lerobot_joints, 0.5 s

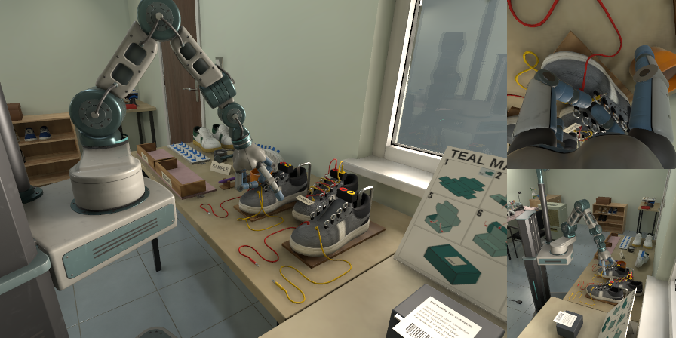R joints -61 98 30 121 -1 8 -18, 483 -110 70, 29 -20 -94, 89 -30 34, 7, tips 0 -13 128, 100 0 155, 0 13 127, -99 0 155. Torso joints 587. Base. Camera -229 -583 456, 77 54 -35, 58 -82 0
{"j1.pos": -60.5, "j2.pos": 98.2, "j3.pos": 30.2, "j4.pos": 120.7, "j5.pos": -1.2, "j6.pos": 8.5, "j7.pos": -17.6, "grip.pos": 4, "thumb_x.pos": 0.0, "thumb_y.pos": -12.9, "thumb_z.pos": 127.8, "index_x.pos": 100.3, "index_y.pos": 0.0, "index_z.pos": 155.0, "middle_x.pos": 0.0, "middle_y.pos": 12.9, "middle_z.pos": 126.9, "ring_x.pos": -99.2, "ring_y.pos": 0.0, "ring_z.pos": 155.0, "t1.pos": 587.0, "forward.pos": 0.0, "left.pos": 0.0, "turn_left.pos": 0.0}

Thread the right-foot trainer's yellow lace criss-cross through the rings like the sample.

{"j1.pos": -60.9, "j2.pos": 98.5, "j3.pos": 28.3, "j4.pos": 121.6, "j5.pos": -1.1, "j6.pos": 9.5, "j7.pos": -17.5, "grip.pos": 11, "thumb_x.pos": 0.0, "thumb_y.pos": -16.7, "thumb_z.pos": 127.8, "index_x.pos": 123.0, "index_y.pos": 0.0, "index_z.pos": 139.2, "middle_x.pos": 0.0, "middle_y.pos": 20.9, "middle_z.pos": 127.9, "ring_x.pos": -123.6, "ring_y.pos": 0.0, "ring_z.pos": 138.6, "t1.pos": 587.0, "forward.pos": 0.0, "left.pos": 0.0, "turn_left.pos": 0.0}
